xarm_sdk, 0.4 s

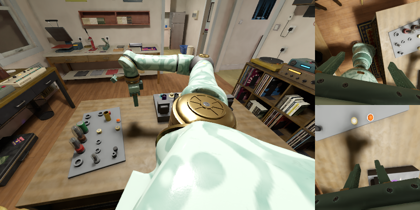R 336 -503 178, 0 -1 -100, 54 -84 1, 36. L 409 13 376, 0 0 -100, 0 -100 0, 110. Base. Head -72 39. Camera 74 -73 548, 24 -74 -63, -95 -31 0
right.set_servo_cartesian([335.6, -503.5, 177.7, 179.4, 0.2, 32.6])
right.set_gripper_position(279)
left.set_servo_cartesian([409.3, 13.3, 376.2, 179.9, -0.2, 0.0])
left.set_gripper_position(850)
base.move(0.0, 0.0, 0.0)
head.move(-72.0, 39.1)

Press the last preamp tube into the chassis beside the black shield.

right.set_servo_cartesian([363.0, -404.3, 165.0, 179.7, 0.0, 32.2])
left.set_servo_cartesian([409.3, 13.3, 376.1, 179.9, -0.2, 0.0])
